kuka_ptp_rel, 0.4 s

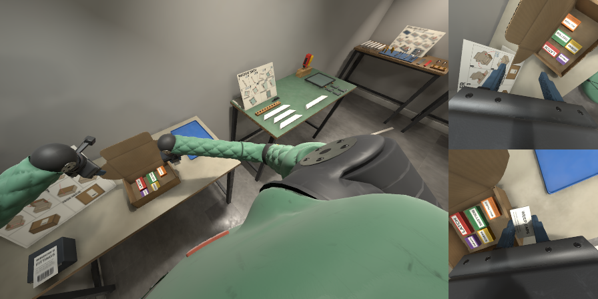R joints 29 32 -51 114 29 -98 64, 671 -117 132, 26 -5 -96, -17 -99 0, 34. L joints 54 50 -66 126 42 -87 -1, 699 184 315, 49 -1 -87, -81 -36 -45, 70. Torso joints 932. Base. Camera 123 -44 845, 49 -38 -79, -60 -80 1

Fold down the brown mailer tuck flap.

R: PTP_REL {A1 0.75, A2 -5.96, A3 -6.73, A4 -4.03, A5 -3.52, A6 3.05, A7 -2.56}
R: GRIP(25.3)
L: PTP_REL {A1 6.97, A2 -6.99, A3 -4.13, A4 -5.39, A5 3.54, A6 -3.22, A7 -17.15}
